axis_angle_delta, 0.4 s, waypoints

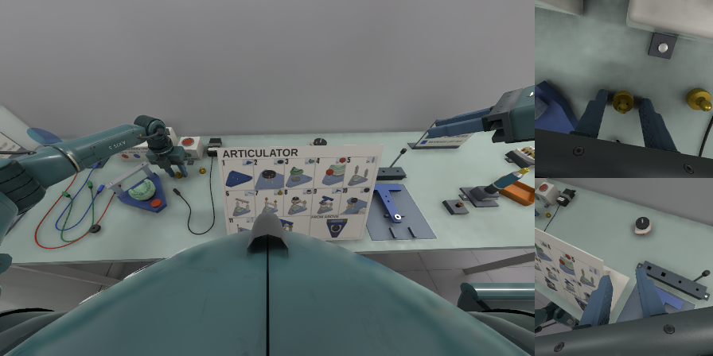R 408 -352 318, 53 46 -71, 65 -76 0, 30. L 535 340 16, 0 0 -100, -1 -100 0, 40. Base. Head 0 52. Camera 104 0 541, 62 0 -79, 0 -100 0

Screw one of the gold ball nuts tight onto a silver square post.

left position: 0.0 0.0 0.1; gripper: 2.2
